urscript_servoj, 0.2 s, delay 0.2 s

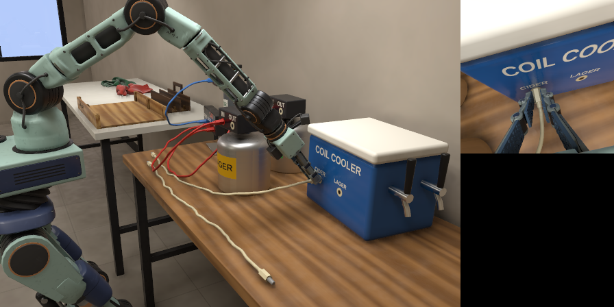R joints 45 54 11 85 49 8 108, 649 -400 105, 61 -19 -77, -29 -96 1, 17. Torso joints 355. Base. Camera -205 -1123 542, 58 75 -32, 79 -61 -1
servoj([0.7859, 0.9349, 0.1928, 1.4843, 0.8613, 0.1409, 1.8929])
rq_move(224)
set_torso([0.355])
set_base([0.000, 0.000, 0.0000])

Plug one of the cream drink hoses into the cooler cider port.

servoj([0.7898, 0.9337, 0.1976, 1.4892, 0.8614, 0.1375, 1.8896])
rq_move(198)
set_base([0.000, 0.000, -0.0001])
